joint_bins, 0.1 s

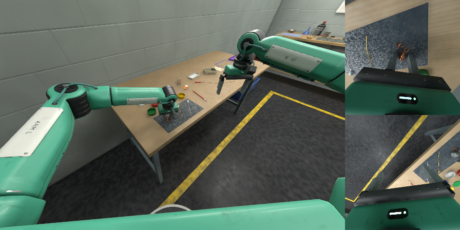R joints 108 53 -96 95 -78 97 -138, 603 -326 231, 0 0 -100, 0 100 0, 110. L joints 90 12 -104 83 -102 75 -95, 654 -10 16, 22 5 -97, -19 98 1, 30. Torso joints 602. Camera 137 -7 546, 71 -5 -70, -7 -100 0

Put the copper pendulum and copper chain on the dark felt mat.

128 128 128 128 128 128 128 255 131 129 130 130 131 131 128 162 128
